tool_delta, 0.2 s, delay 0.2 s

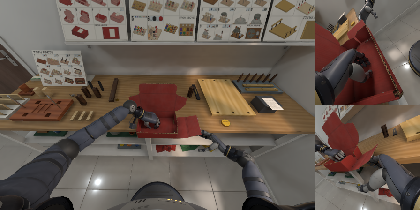R 243 615 264, -92 39 7, 1 -14 99, 80, tips 15 -1 125, 21 94 125, 4 94 125, -13 94 122, -28 95 107. L -35 615 358, 2 100 0, -100 2 -5, 18, tips 16 -33 122, 21 -65 124, 4 -67 124, -12 -69 121, -27 -72 110. Base. Head 0 48. Camera 1471, 0 74 67, 100 0 0

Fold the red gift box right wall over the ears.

R574514506512461501501t500500500i500500500m500500500r500500500l500502500 L501506514498501500510t499508502i500497501m500499501r500499500l500500500 B500500500 E501500
